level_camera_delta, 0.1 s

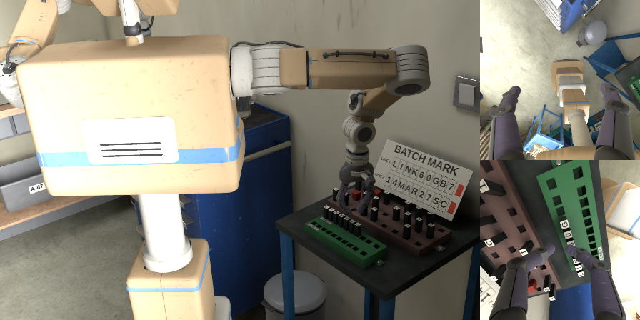R 257 771 1231, -2 100 0, -97 -2 -23, 15, tips 0 -16 146, 0 16 146. L -307 471 1490, 0 100 0, 100 0 -9, 126, tips 0 75 146, 0 -74 147. Base. Camera 859, -3 44 90, 100 8 0

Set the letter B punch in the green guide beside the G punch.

R500501535499534502502t500500500i500501500 L500500500500500500500 B500500500
